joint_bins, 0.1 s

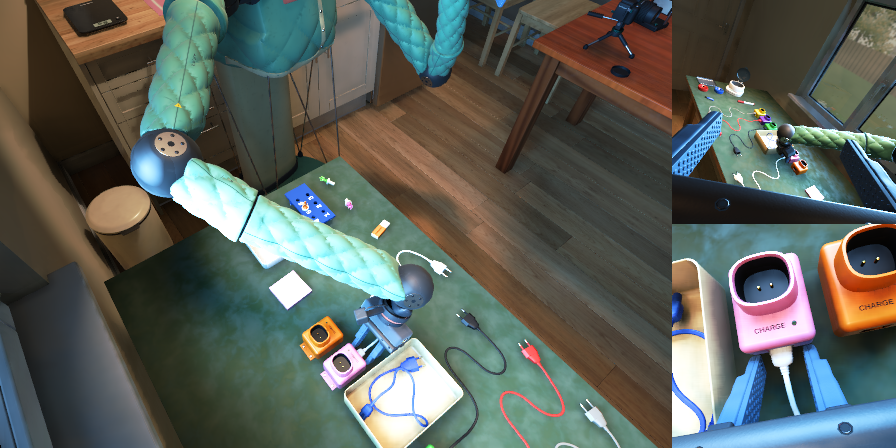R joints 83 50 -108 79 -113 87 136, 840 -546 21, -10 -49 -86, -98 19 0, 36. L joints 33 19 -10 143 -129 74 23, 612 73 506, 64 -76 -7, -73 -64 24, 110. Torso joints 673. Camera 999 -830 914, -39 45 -80, 75 66 1

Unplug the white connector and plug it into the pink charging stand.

129 128 129 129 128 130 128 83 128 128 128 128 128 128 128 255 128
